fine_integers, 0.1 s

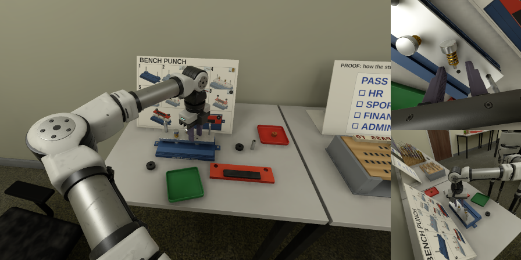R 766 48 59, -1 -1 -100, 79 -62 0, 32. Base. Head 5 40. Camera 255 7 516, 76 6 -64, 8 -100 0
76553,4801,5930,28195,13760,-182,3239,0,0,0,798,6987

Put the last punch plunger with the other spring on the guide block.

76745,5038,6529,28076,13701,-408,3239,-3,16,1,786,6990
